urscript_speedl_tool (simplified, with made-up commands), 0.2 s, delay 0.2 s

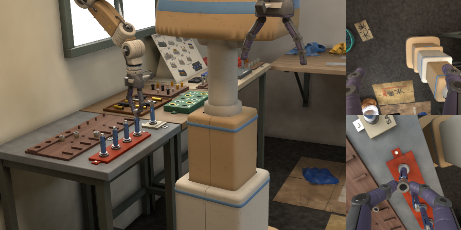R -159 539 1772, -2 100 1, 58 2 -81, 15, tips 0 -16 146, 0 15 146. L 232 226 1147, 0 100 0, -84 0 54, 126, tips 0 75 146, 0 -74 147. Base. Camera 641, -1 30 95, 100 3 0

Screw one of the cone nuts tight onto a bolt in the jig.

right: speedl(in_tool([-0.001, -0.001, 0.002, 0.00, 0.00, 2.02]), a=5)
right: rq_move(254)
right: set_thumb([0.000, 0.000, 0.000])
right: set_index([0.000, 0.000, 0.000])
left: speedl(in_tool([0.000, 0.000, 0.000, 0.00, 0.00, 0.00]), a=5)
left: rq_move(0)
left: set_thumb([0.000, 0.000, 0.000])
left: set_index([0.000, 0.000, 0.000])
set_base([0.000, 0.000, 0.00])
